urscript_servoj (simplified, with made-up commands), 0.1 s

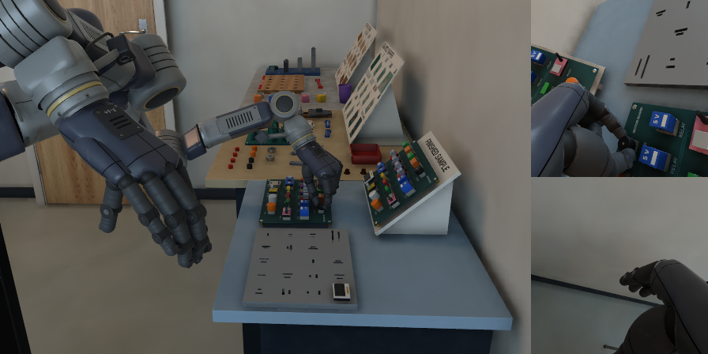R joints -46 100 53 126 -88 -97 -61, 370 -291 1098, 0 0 -100, 94 -34 0, 96, tips 15 -12 123, 21 106 124, 4 106 125, -13 107 122, -28 104 102. L joints 60 44 -46 75 62 -80 -56, 536 360 832, 8 1 -100, -73 68 -5, 4, tips 16 -34 124, 16 -60 125, 7 -45 63, -10 -43 56, -22 -41 51. Torso joints 541. Base. Camera 546 -759 1355, -11 92 -38, 99 11 -3
right: servoj([-0.8008, 1.7440, 0.9168, 2.2054, -1.5279, -1.6874, -1.0708])
right: rq_move(0)
right: set_thumb([0.015, -0.012, 0.123])
right: set_index([0.021, 0.106, 0.124])
right: set_middle([0.004, 0.106, 0.125])
right: set_ring([-0.013, 0.107, 0.122])
right: set_little([-0.028, 0.104, 0.102])
left: servoj([1.0393, 0.7680, -0.7991, 1.3016, 1.0818, -1.4010, -0.9747])
left: rq_move(245)
left: set_thumb([0.016, -0.034, 0.124])
left: set_index([0.016, -0.060, 0.125])
left: set_middle([0.007, -0.045, 0.063])
left: set_ring([-0.010, -0.043, 0.056])
left: set_little([-0.022, -0.041, 0.051])
set_torso([0.541])
set_base([0.000, 0.000, 0.0000])

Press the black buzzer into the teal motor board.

right: servoj([-0.8010, 1.7472, 0.9115, 2.2072, -1.5325, -1.6901, -1.0738])
left: servoj([1.0389, 0.7692, -0.7976, 1.3034, 1.0822, -1.4059, -0.9724])
left: rq_move(240)
left: set_thumb([0.016, -0.032, 0.124])
left: set_index([0.016, -0.062, 0.125])
left: set_ring([-0.011, -0.043, 0.056])
left: set_little([-0.021, -0.041, 0.051])
